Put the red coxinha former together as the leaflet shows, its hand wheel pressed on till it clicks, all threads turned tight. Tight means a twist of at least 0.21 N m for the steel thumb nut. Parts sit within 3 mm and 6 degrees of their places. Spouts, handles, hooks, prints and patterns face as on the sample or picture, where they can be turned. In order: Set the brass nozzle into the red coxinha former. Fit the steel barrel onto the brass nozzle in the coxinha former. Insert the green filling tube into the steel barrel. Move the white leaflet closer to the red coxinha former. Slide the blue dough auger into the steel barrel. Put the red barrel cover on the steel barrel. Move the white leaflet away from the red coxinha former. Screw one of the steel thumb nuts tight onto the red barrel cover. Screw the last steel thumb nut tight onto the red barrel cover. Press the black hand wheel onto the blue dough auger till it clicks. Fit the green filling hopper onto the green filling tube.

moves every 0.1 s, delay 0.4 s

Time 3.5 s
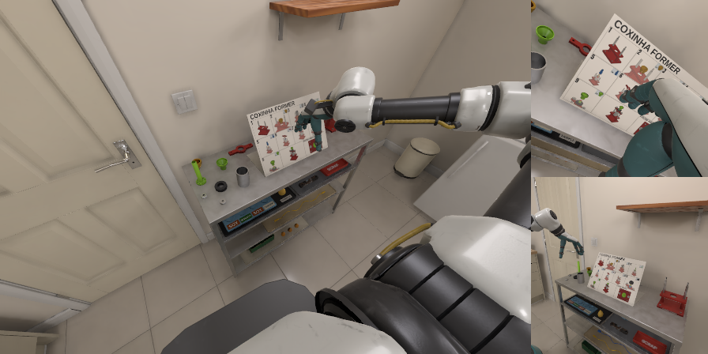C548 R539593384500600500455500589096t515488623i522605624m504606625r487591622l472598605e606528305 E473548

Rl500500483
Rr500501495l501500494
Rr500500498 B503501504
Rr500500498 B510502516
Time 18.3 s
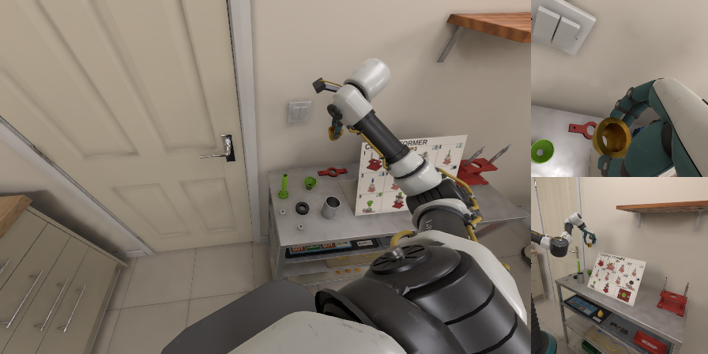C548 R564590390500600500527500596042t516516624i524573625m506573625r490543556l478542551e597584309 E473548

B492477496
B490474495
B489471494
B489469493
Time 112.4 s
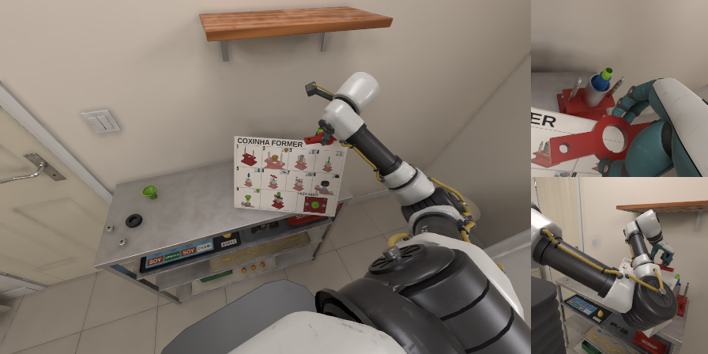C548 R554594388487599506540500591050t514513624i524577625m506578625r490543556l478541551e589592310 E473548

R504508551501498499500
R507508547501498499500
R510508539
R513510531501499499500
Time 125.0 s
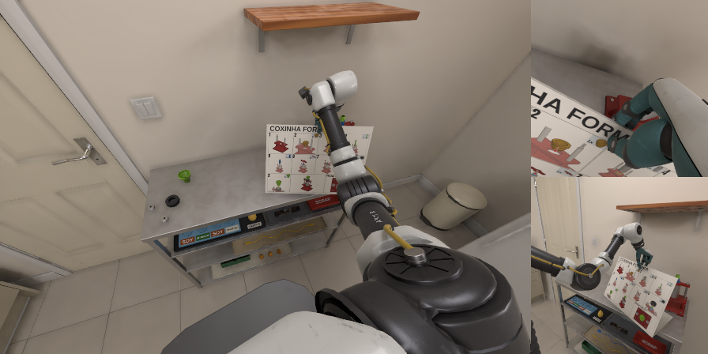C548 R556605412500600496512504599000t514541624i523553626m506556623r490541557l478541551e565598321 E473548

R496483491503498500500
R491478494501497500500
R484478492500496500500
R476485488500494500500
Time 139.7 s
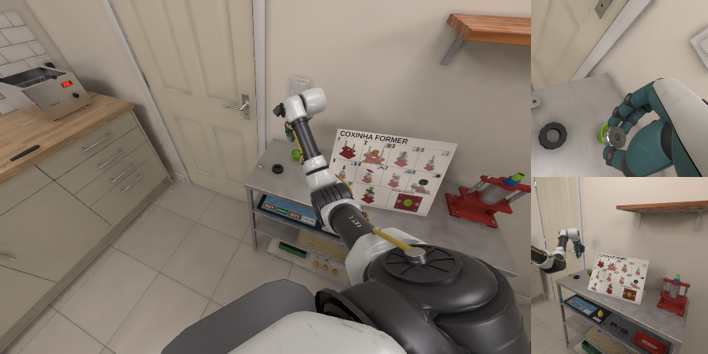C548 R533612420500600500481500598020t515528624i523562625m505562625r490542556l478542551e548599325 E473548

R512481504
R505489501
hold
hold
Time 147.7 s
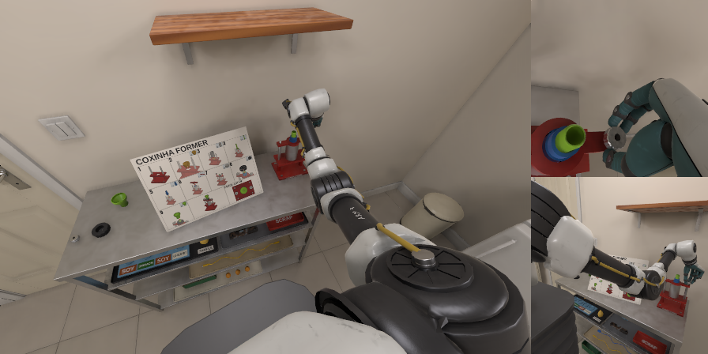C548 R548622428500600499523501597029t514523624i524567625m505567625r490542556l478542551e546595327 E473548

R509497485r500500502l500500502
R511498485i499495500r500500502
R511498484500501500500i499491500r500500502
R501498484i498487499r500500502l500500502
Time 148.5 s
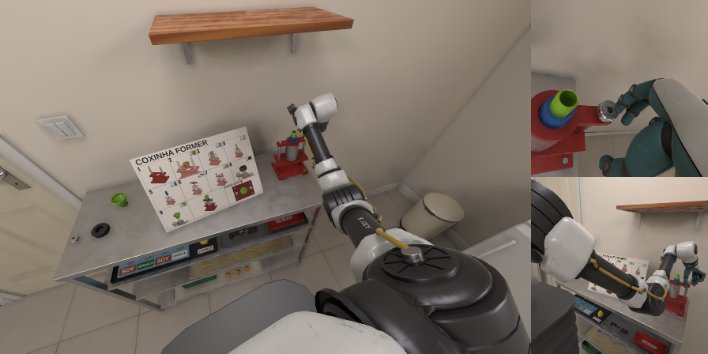C548 R552622419500600500524500597048t514517624i523582626m506577625r490540564l478540558e554602320 E473548

R474500507i503504501
R476501511i503506501m501502501
R478502515i503507501m503507502
R492504516i501506501m503513504
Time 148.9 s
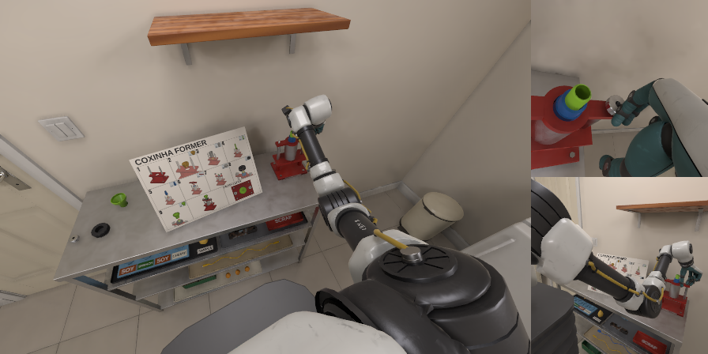C548 R546621419501600500525500597039t515517624i521566624m504575625r490540566l479539560e549604322 E473548

R507504512m503515504
R519503504m502515504
R523500498i499501500m501510502
R524498493
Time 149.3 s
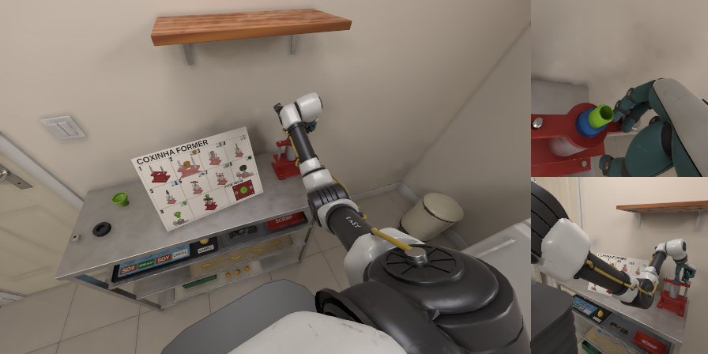C548 R541621423501600501524499597039t515517624i525574625m506569623r490540566l479539560e544601325 E473548

R521497491m498497500
R518498488m498494499
R513498485i497490499m498493499
R502498485i498487499m499494499
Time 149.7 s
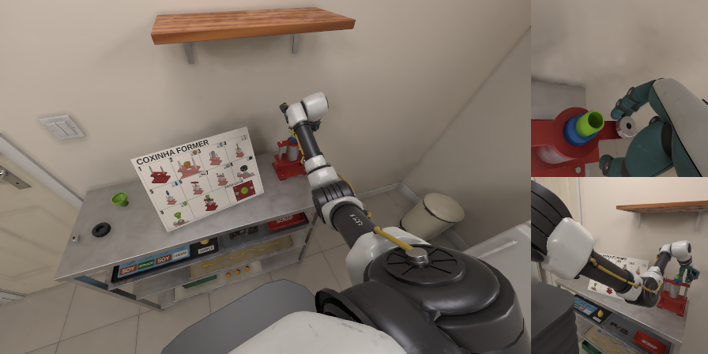C548 R547622423500600500523500597051t515517624i525580626m509586627r490540566l479539560e549600323 E473548

R490498488i499486498m499496499
R480498494i500489498
R476498500i501492499
R472498504
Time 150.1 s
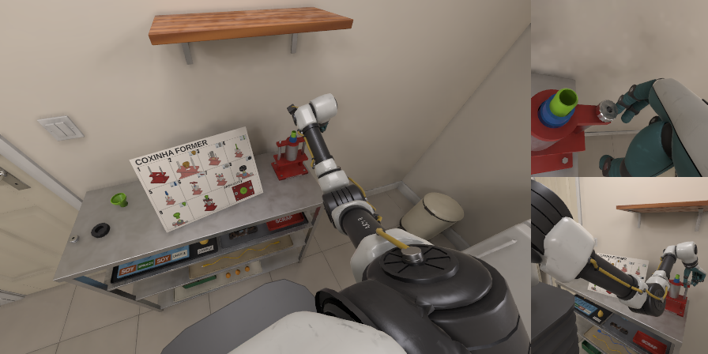C548 R552622419501600500524500597048t514517624i523581626m507578626r490540566l479539560e554603320 E473548

R475500507i502505502
R477501511i502507502
R480502514i501506501m502509502
R495504514i500505501m502513504
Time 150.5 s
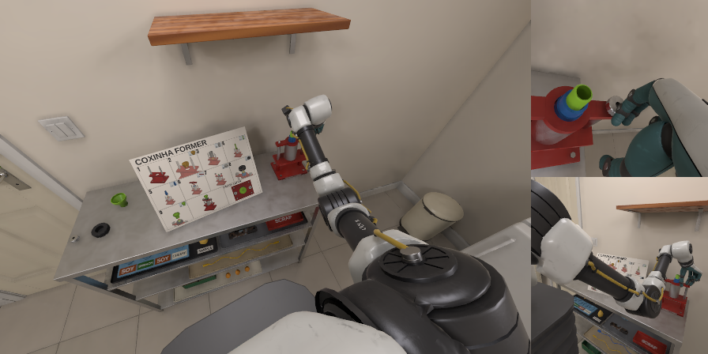C548 R546621419501600500525500597039t515517624i522566623m504574625r490540566l479539560e549604322 E473548

R508504511i500503500m503514504
R519502505i500502500m502513504
R523501498m501511503
R525499493
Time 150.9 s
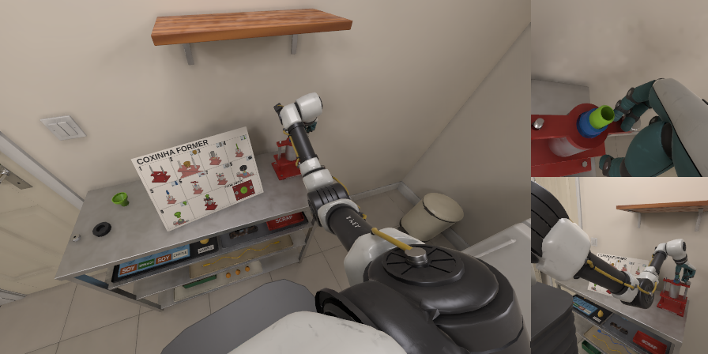C548 R541621423500600500524499597040t515517624i524574625m506570623r490540566l479539560e544601324 E473548

R521498491m498497499
R518498488m498495499
R513498485i497490500m498494499
R508498487i497487499m499494499
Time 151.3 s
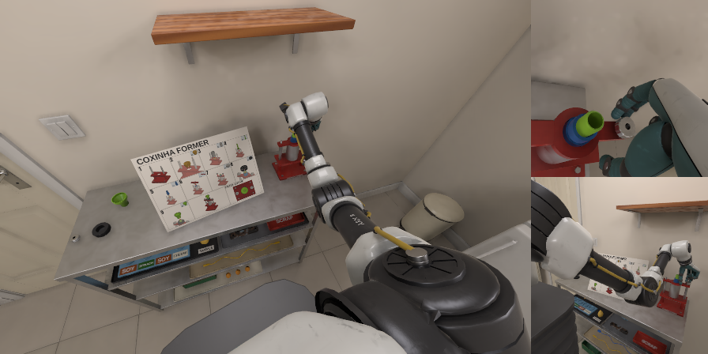C548 R547622423500600500523500597051t515517624i525580626m509586627r490540566l479539560e549600323 E473548

Ri498487499
Ri499491499
Ri500499500
Ri501502500
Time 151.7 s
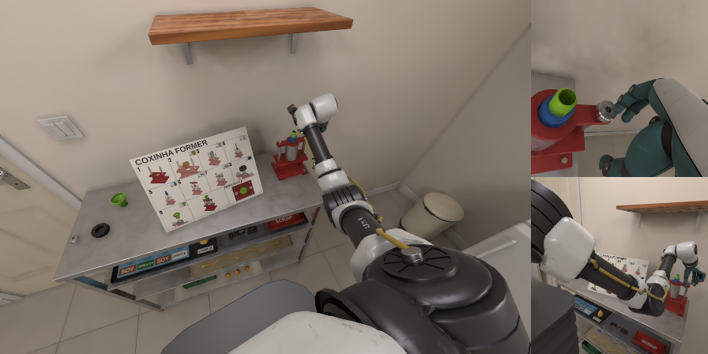C548 R553622419500600500524500597048t515517624i523579626m507579626r490540566l479539560e555602320 E473548

hold
R498498498i502504501
R493498496i502504501
R486498494i502504501
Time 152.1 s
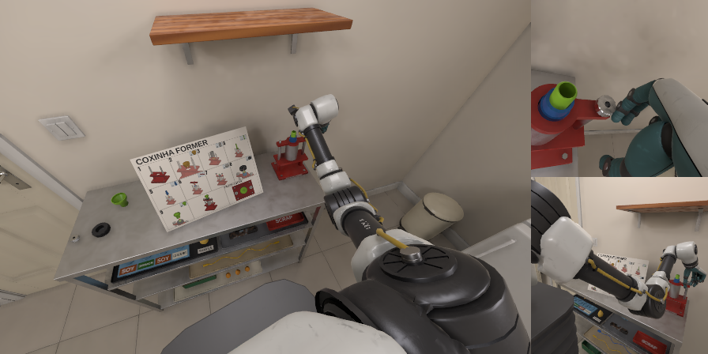C548 R553622419500600500524500597043t515517624i522572625m507577625r490540566l479539560e555602321 E473548

R480498496i502504500
R475499500
R471499504
R472499508i504510501
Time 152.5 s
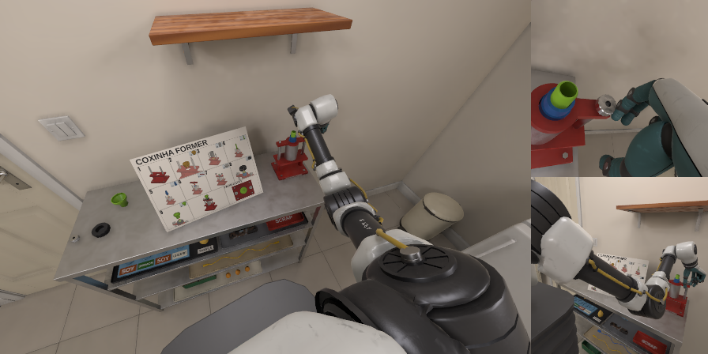C548 R551622418501600500525500597044t515517624i522575626m507577625r490540566l479539560e554603321 E473548

R477501512i504511502
R484503515i501505501m502508502
R498503513i499499500m501510503
R509502509i498497500m501511503
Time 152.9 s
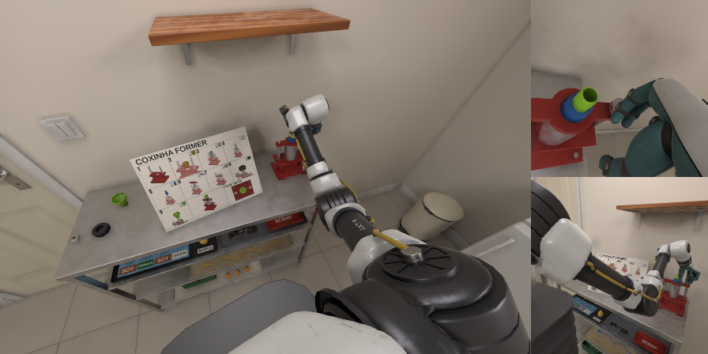C548 R544621419501600500525499597040t515517624i524575625m505570623r490540566l479539560e547603323 E473548

R512498504i499497499m500505501
hold
Rm498499500
Rm498497499
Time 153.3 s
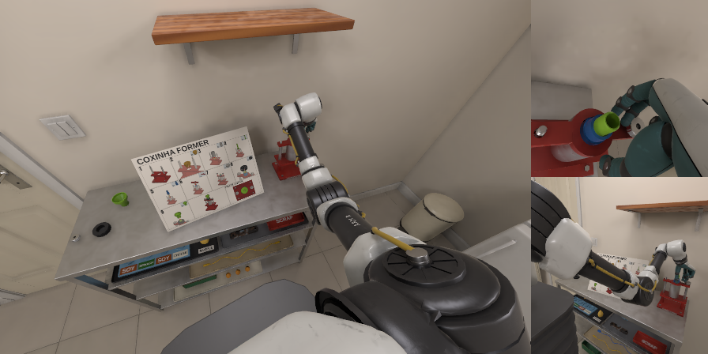C548 R542622423500600500524500597046t515517624i524578626m508577626r490540566l479539560e544600324 E473548

R501498497m497495499
Rm497493498
R502498497m498492498
R505498496m498490498
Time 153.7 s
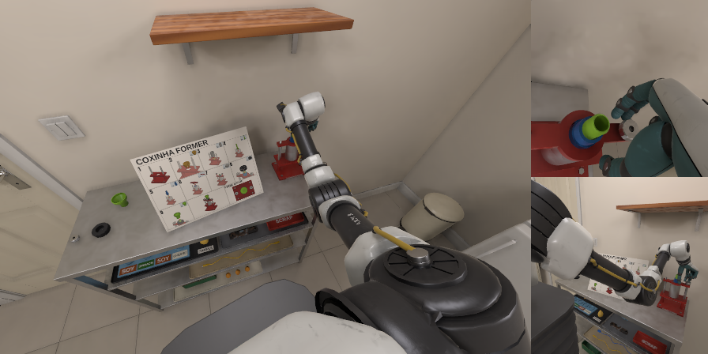C548 R543622424500600500523500597048t515517624i524576625m508583627r490540566l479539560e545600324 E473548

R507497495m498490498
R509497495m498488498
R509498494m498487498
R509498494m499485497
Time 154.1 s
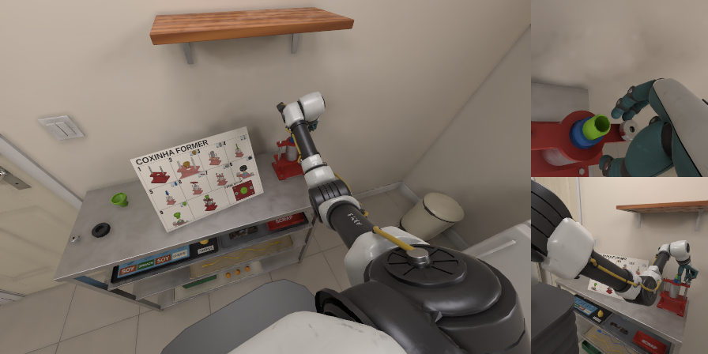C548 R543622424500600500523500597048t515517624i524576625m507583626r490540566l479539560e545600324 E473548

R507498494m499483497
R506498494i499498500m500483496
R506498493m500483496
R505498493i498494500m501485496
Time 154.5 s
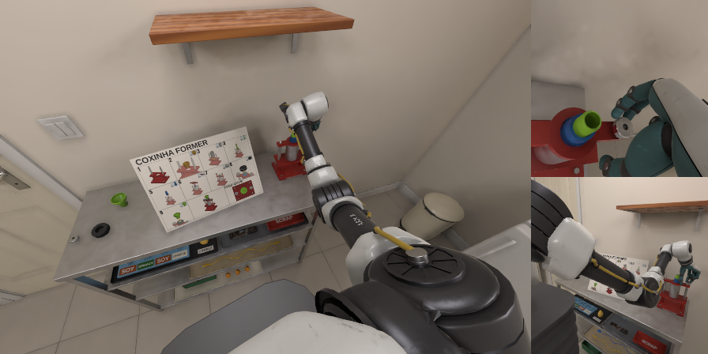C548 R546622423500600500523500597049t515517624i525578625m505583626r490540566l479539560e548600323 E473548

R504498493i497491500
R504498494i497489500
R505499494i498486499m501499499
R505499493i498484499m501506502
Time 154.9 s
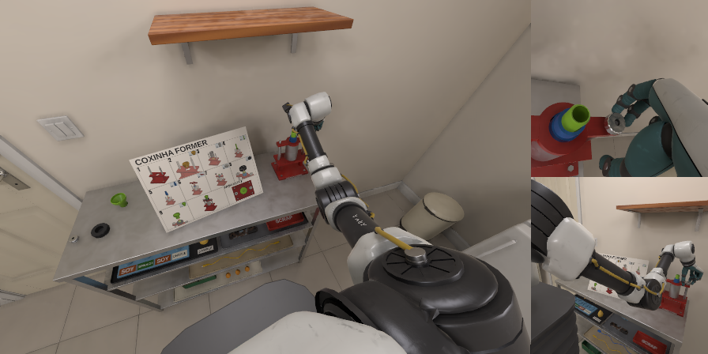C548 R549622423500600500524500597046t515517624i525584626m505570624r490540566l479539560e550600322 E473548

R504499492i499483498m501510503
R503499491i499482498m500509503
R502499491i500483498m500506501
R501498491i500484498
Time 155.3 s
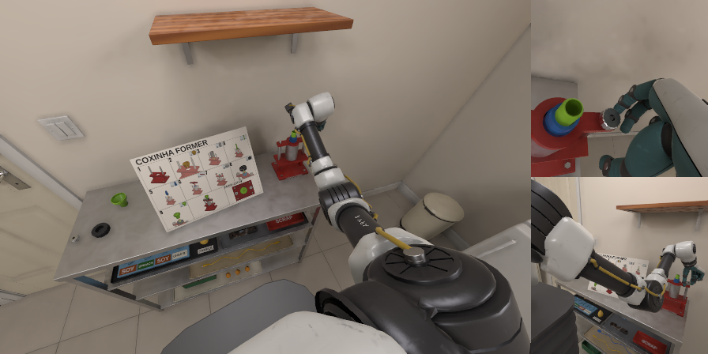C548 R551622422500600500524500597044t515517624i523584626m506566623r490540566l479539560e552601322 E473548

R498498493i501489498
R496498495i501500500
R495499497i501509501
R495499497i501511502
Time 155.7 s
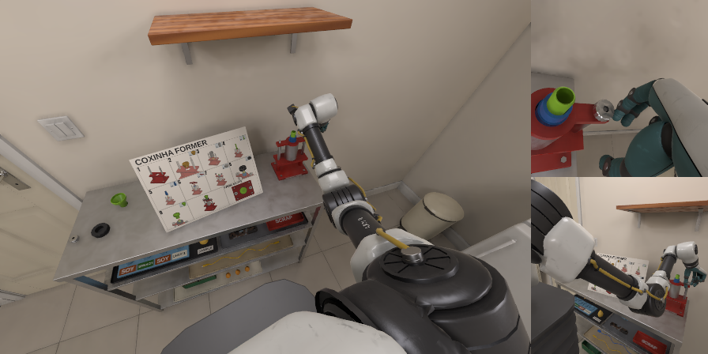C548 R552622420500600500524500597040t515517624i522567624m506576625r490540566l479539560e554602321 E473548

R493499497i501513502
R492499497i502514502
R490499499i502514501
R489499501i503513501
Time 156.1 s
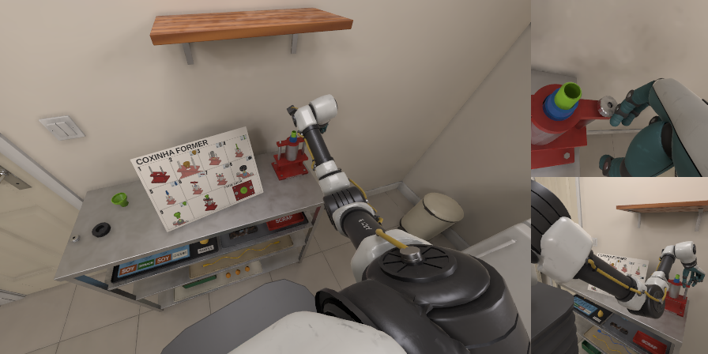C548 R552622419501600500524500597040t515517624i522567624m506576625r490540566l479539560e554603321 E473548

R487499502i504513501
R487499503i504514501
R486499504i504515501
R486500505i505516501
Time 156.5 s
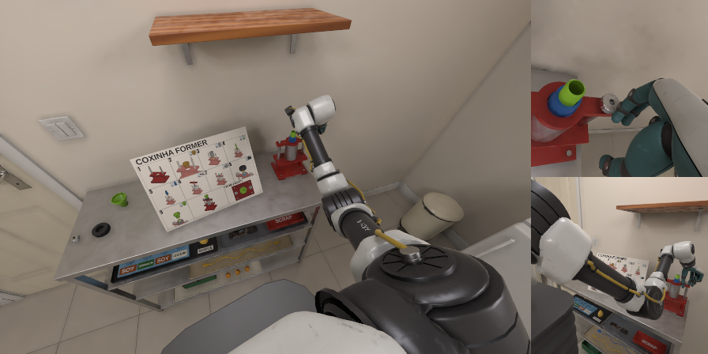C548 R550622418501600500525500597042t515517624i521571625m506576625r490540566l479539560e552604321 E473548

R485500506i505517501
R485500507i506519501
R486501507i507520501
R488502506i508521500
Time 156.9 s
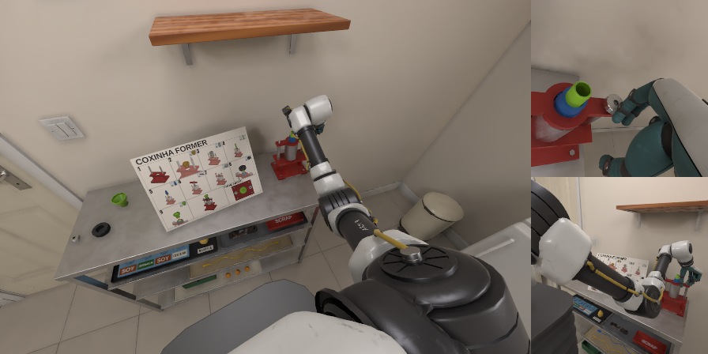C548 R548621418501600500525500597042t515517624i521571625m506576625r490540566l479539560e550604322 E473548

R499500502500500500500i507522500
R501501502500499501500i506523500m502503502
Ri505523500m502503502
Rm502503502
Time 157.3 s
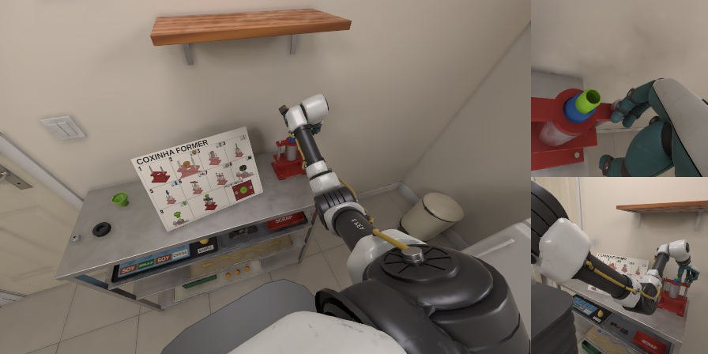C548 R545621419502600500526500597041t515517624i524571625m504574624r490540566l479539560e548603323 E473548

Ri504524500m503504502
Ri504524499
R498501505500498501500t500502500i499512501m501501501
R498497504500495501500t501507499i497501500m500498499l500500499
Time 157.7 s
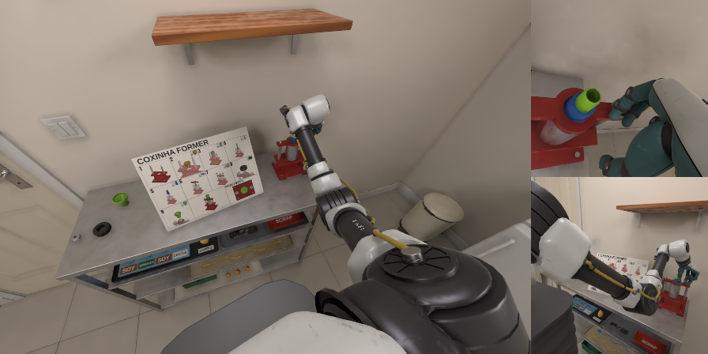C548 R547621418501600500525500597042t515517624i526573625m505575625r490540566l479539560e550604322 E473548

R498493503500491501500t501513498i497496500m500495499r500500497l500500498
R498489502500486500500t500501500i499502500m501500500r500500501l500501500
R499487501500483500500i499504501r500500501l500500501
R500489502500481500500i499503500
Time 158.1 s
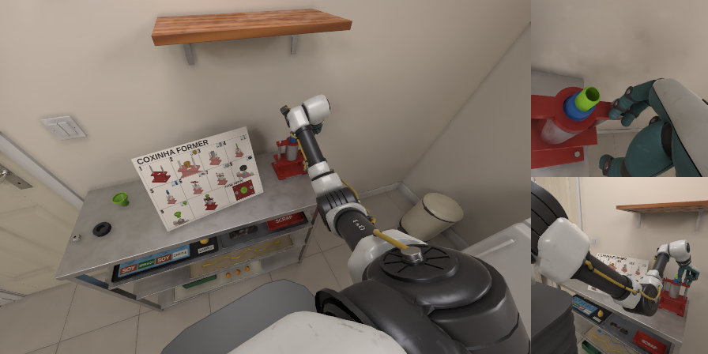C548 R546621419501600500523500597039t515519624i526572625m505574625r490540566l479539560e551604322 E473548

R501492504501481501500
R502496507501481501500
R502498509500481501500
R502499509500481500500
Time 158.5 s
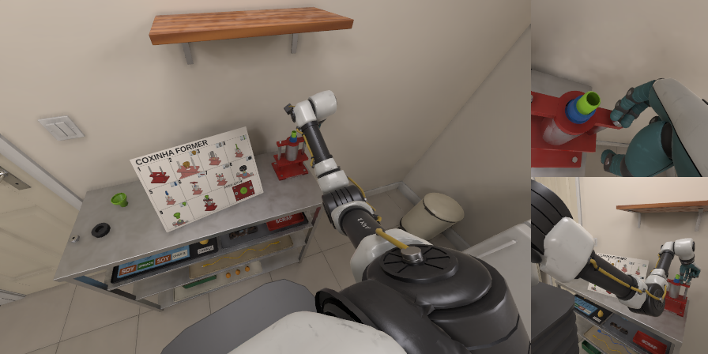C548 R546618419501600499502501600038t515521624i524574626m506574625r490540566l479539560e555601321 E473548

R502499509500481500500
R502499508500481501500
R502498508500482501500
R502498509501485500500
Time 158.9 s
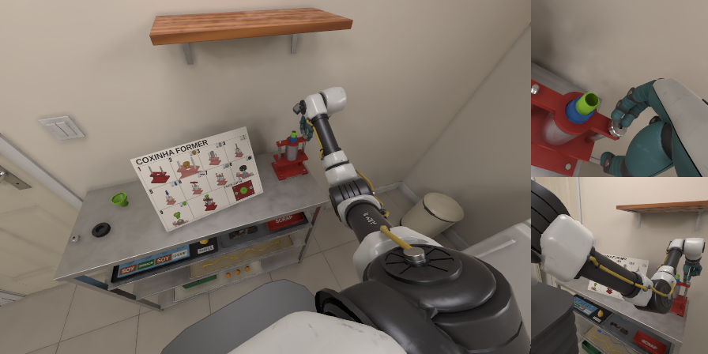C548 R547617423500600500476500597039t515520624i523574625m506574625r490540566l479539560e558596325 E473548

R502498509501489500500
R501499505
R500499501500498500500
hold
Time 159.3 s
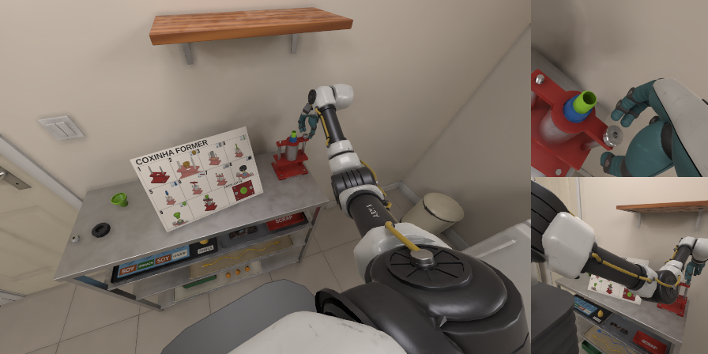C548 R548618426499600499454500589039t515520624i523574625m506574625r490540566l479539560e557590329 E473548

hold
hold
R498502497500501500500t500506500i501496500m500496500
R498507497
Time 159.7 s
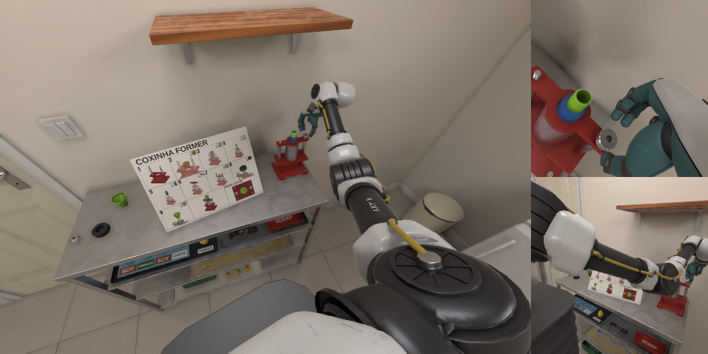C548 R549618428499600500449500586039t515520624i523574625m506574625r490540566l479539560e556586331 E473548

R498510497500501499500i500496500m500496500
R499509498501501499500t500504500i500496500m500496500
R498505498t500504500i500496500m500496500
Ri500496500m500496500
R499498498t500499500i500495500m500496500
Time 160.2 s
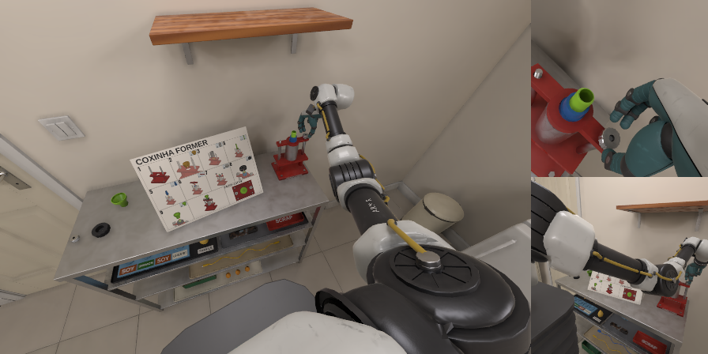C548 R548621428500600499450500587030t515525624i524570625m506570625r490540566l479539560e556588330 E473548

Ri500495500m500496500
Ri500495500m500501500
Rt501508498i499498499m500498499l500500499
Rt503524493i498492497m500491496r500500497l500500498
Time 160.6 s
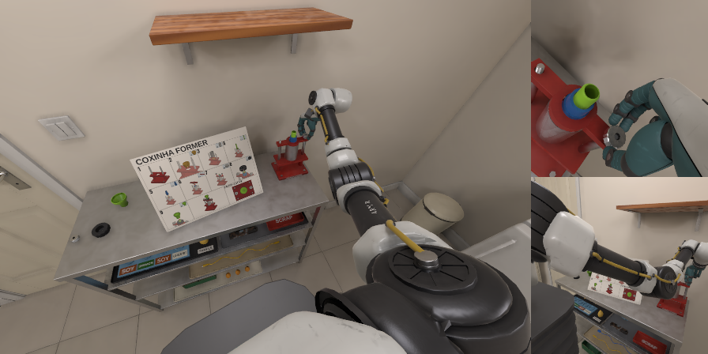C548 R548622428500600500451500587024t515527625i524565625m506566625r490540566l479539560e556589330 E473548

Rt503530490i498489496m499487495l501500497
Ri498488496r500500497
Ri498487496m499487495r500500497l501501497
Rt504528489i498486495m500486494r500500497
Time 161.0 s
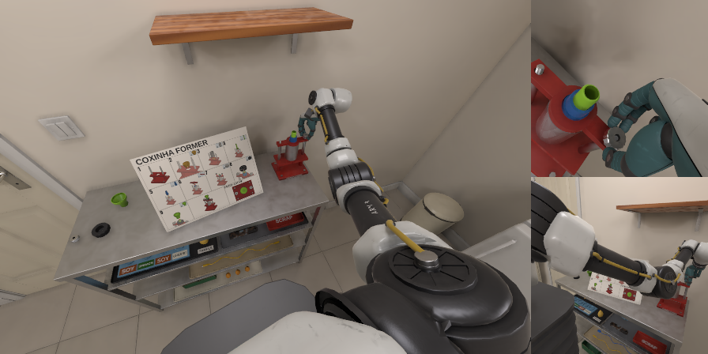C548 R548622428500600500451500587021t515528624i524563625m506564625r490540565l478539559e556589330 E473548

Rt505532487i498485495m500485494r500500497l501500498
Rt505534485i497484494m500484493r500500497l500500498
Rt505537483i497482493m499483492l500500498
Rr500501497l500500498
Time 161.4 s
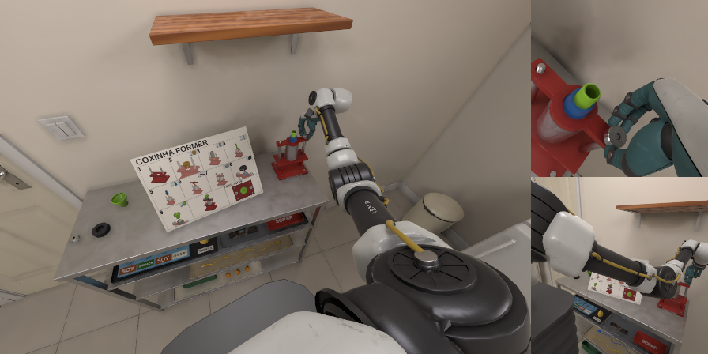C548 R548622428500600500451500587019t514529624i524562625m506564625r490540561l479540555e556589330 E473548

R499498499500505500500l500501498
R499497499500512500500
R499497499500518500500r499501499
R500497499500521500500
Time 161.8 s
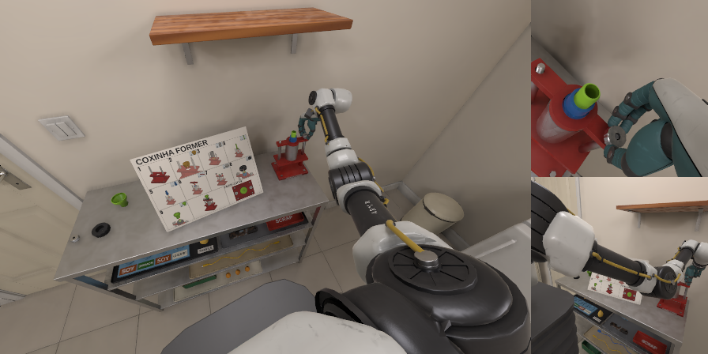C548 R548622428500600500451500587018t514530624i524562625m505564625r491540558l479540553e556589330 E473548

R500497499501521500500t508537483i496484493m501482492r499501499l500501499
R500497499501520500500
R501497499500517500500t512537483m500481491r500502499
R501497499500512499500
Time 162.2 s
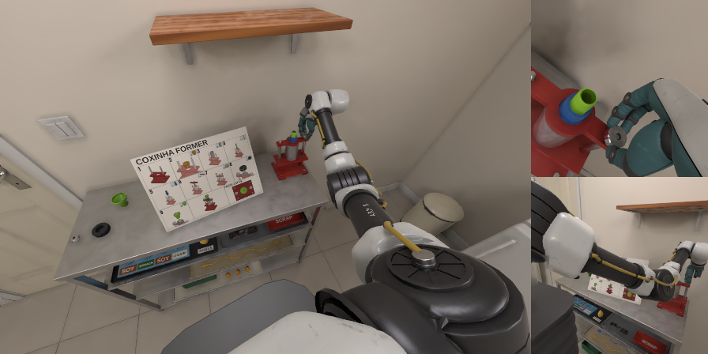C548 R548622428500600500468500595018t511530624i525561625m505564625r490541557l479541552e555592328 E473548

R501497499500508499500t516537483i497485494m497480490
R502497499500507499500
R503497499500506500500
R503497499500506500500
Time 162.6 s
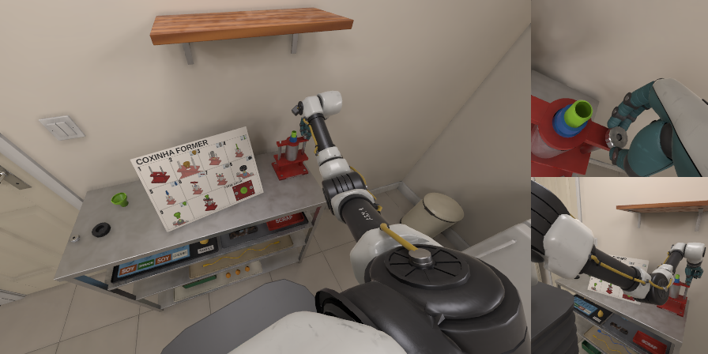C548 R548622428500600500489500599018t509530624i524560624m508566625r490543556l478542551e552595327 E473548

R502497499500506500500
R502497499500506499500
R502497499500506499500
R503497499500506499500
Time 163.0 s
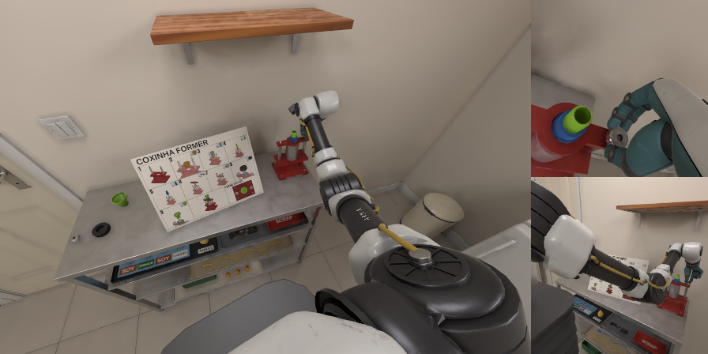C548 R548622428499600500497500600018t514530624i524560624m506565625r490543556l478542551e551596327 E473548

R500498498500499500500
hold
hold
hold
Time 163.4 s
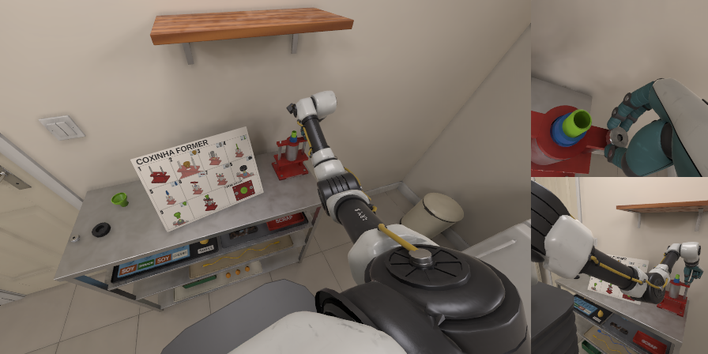C548 R548622428500600500503500600018t514530624i524559624m506565625r490543556l478542551e550596327 E473548

hold
R501498499500498500500t506525491i498491497m499486494
R501498499500494500500t501506499i499498500m500496499
R501498499500493500500t500499500i500502500m500501500
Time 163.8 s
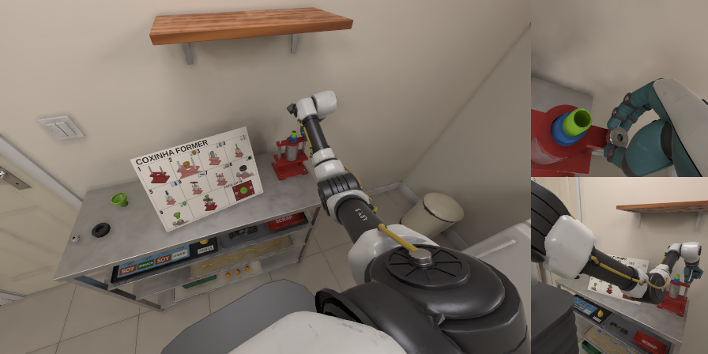C548 R547622428500600500500500600017t515530624i524559624m506565625r490543556l478542551e550596327 E473548

R501498498500493500500t500497500i500503500m500504500
Rt500493500i500507500m500507500r500499501l500500501
R500498498500497500500t500484499i501518500m500517500r500498504l500499504
Rt500486500i500520500m500511500r500499503l500499503
R499496498t500492500i500512500m500506500r500498506l501498505
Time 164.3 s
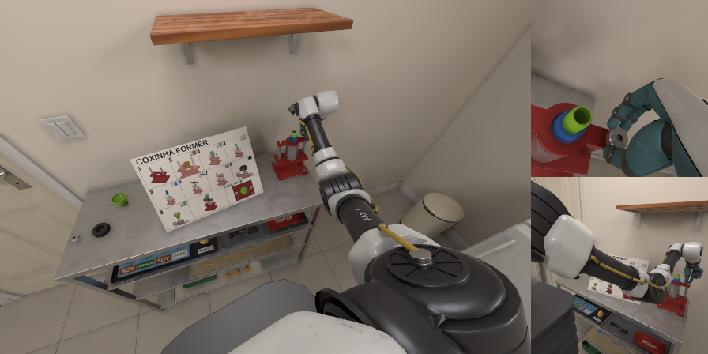C548 R547622428500600500493500600021t515528624i524561625m506566625r490543556l478542551e552595327 E473548

R499488498t500499500i499503500r500499504l500500503
R499479498i499498500m500499500r500500504l500500503
R497471495500499500500r500500503l500500502
R494467490500498500500
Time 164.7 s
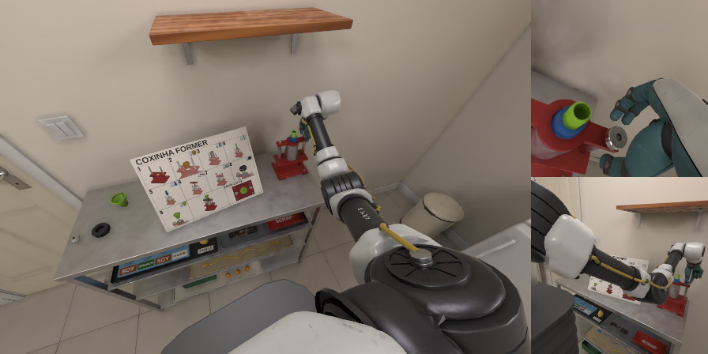C548 R547622428500600499489500599052t515514624i525580625m506580625r490542559l478541554e552595327 E473548

R489468481501497500500r500500502
R484473472500497500500r500500502l501500501
R479475463500496500500
R475474458500495500500
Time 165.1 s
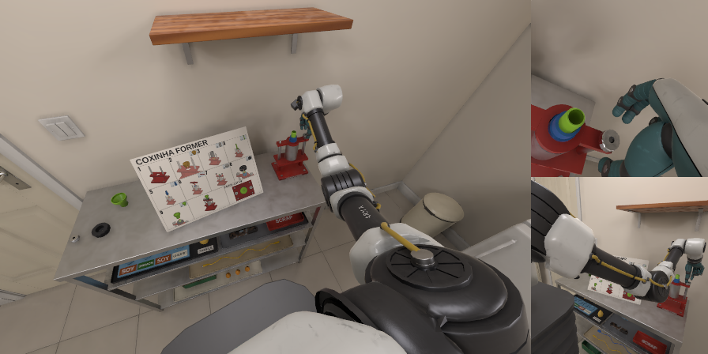C548 R547615427500600500488500599051t515514624i523579625m506580625r490541564l478540558e552593328 E473548

R473474455500495500500l500499501
R474475456499495500500
R476477460499496500500
R478479465499496500500
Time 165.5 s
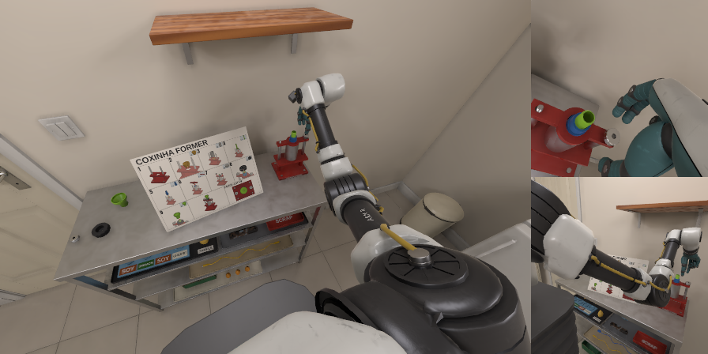C548 R541605417500600500484500599051t515514624i523579625m506579625r490541566l479540559e555598324 E473548

R483483472499497500500
R487487479499497500500
R493492488
hold
